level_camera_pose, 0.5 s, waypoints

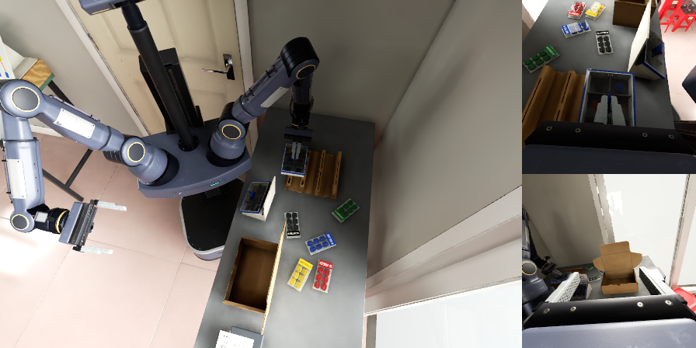R -435 738 255, 98 16 -11, -13 12 -98, 110. L 108 1010 664, -13 77 -63, -98 0 19, 5. Base. Camera 1131, -3 87 50, 100 4 0
R391684314598516489487512402110 L527752416487577437402500519005 B500500500

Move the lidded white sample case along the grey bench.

L551752398487577437402500520000
